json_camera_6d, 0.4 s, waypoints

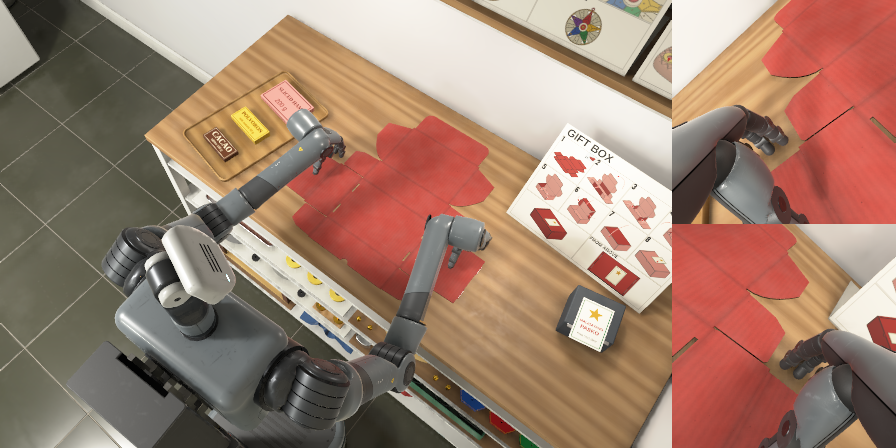R 335 73 1541, -10 61 78, 63 -57 53, 88, tips 17 -5 124, 28 98 125, 6 99 125, -17 100 121. L -25 -184 1687, -10 61 79, -62 58 -53, 88, tips 17 5 124, 28 -99 125, 6 -99 125, -17 -100 121. Base. Camera 2245, -3 -48 -88
{"right": {"position": [0.335, 0.073, 1.541], "rotation": [-0.773, -0.545, 0.326, 0.627, -0.571, 0.531], "gripper": 0.088, "thumb": [0.017, -0.005, 0.124], "index": [0.028, 0.098, 0.125], "middle": [0.006, 0.099, 0.125], "ring": [-0.017, 0.100, 0.121]}, "left": {"position": [-0.025, -0.184, 1.687], "rotation": [0.778, 0.543, -0.317, -0.620, 0.579, -0.530], "gripper": 0.088, "thumb": [0.017, 0.005, 0.124], "index": [0.028, -0.099, 0.125], "middle": [0.006, -0.099, 0.125], "ring": [-0.017, -0.100, 0.121]}, "base": [0.000, 0.000, 0.000]}

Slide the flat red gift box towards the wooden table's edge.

{"right": {"position": [0.335, 0.074, 1.542], "rotation": [-0.773, -0.545, 0.326, 0.626, -0.570, 0.532], "gripper": 0.088, "thumb": [0.017, -0.006, 0.124], "index": [0.028, 0.099, 0.125], "middle": [0.006, 0.100, 0.125], "ring": [-0.018, 0.100, 0.121]}, "left": {"position": [-0.024, -0.180, 1.697], "rotation": [0.778, 0.543, -0.317, -0.620, 0.578, -0.531], "gripper": 0.088, "thumb": [0.017, 0.006, 0.124], "index": [0.028, -0.099, 0.125], "middle": [0.006, -0.100, 0.125], "ring": [-0.018, -0.100, 0.121]}, "base": [0.000, 0.000, 0.000]}
